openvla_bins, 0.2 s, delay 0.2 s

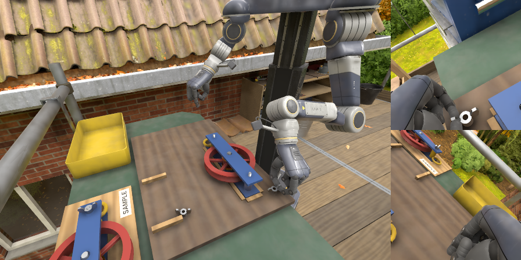R 10 -108 771, -5 89 45, -82 23 -53, 0, tips 21 45 80, 17 48 124, 6 44 75, -10 40 67, -23 39 60. L 244 175 533, -18 87 45, -34 -49 80, 0, tips 17 -37 106, 19 -52 108, 7 -43 64, -10 -41 58, -21 -41 52. Base. Camera 1266, -5 -85 -52

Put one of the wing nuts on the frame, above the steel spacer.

128 128 128 128 128 128 0 128 128 128 128 128 128 128 128 128 128 128 128 128 128 128 122 114 119 128 148 140 0 128 128 128 128 128 128 128 127 127 128 127 127 128 127 127 128 128 128
